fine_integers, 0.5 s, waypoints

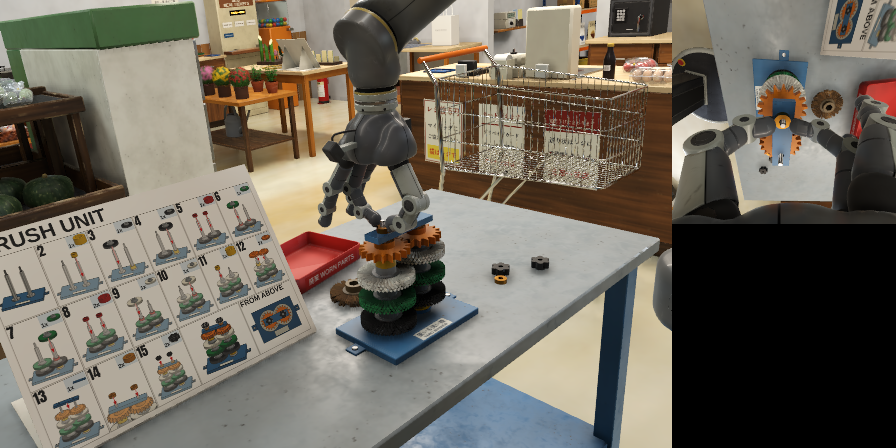R 482 324 983, 2 0 -100, 98 21 2, 16, tips 0 -22 158, 30 100 174, 0 17 160, -30 100 173. Base. Camera -225 771 1306, 83 -43 -35, -49 -87 -9
48170,32446,98310,19590,24360,132,1616,0,-2241,15814,3034,10005,17400,0,1705,16034,-3034,9975,17340,0,0,0

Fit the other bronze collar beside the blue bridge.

48158,32490,98271,19579,24429,50,3604,0,-3195,15864,3034,12333,15786,0,2839,16032,-3034,12304,15828,23,3,-4
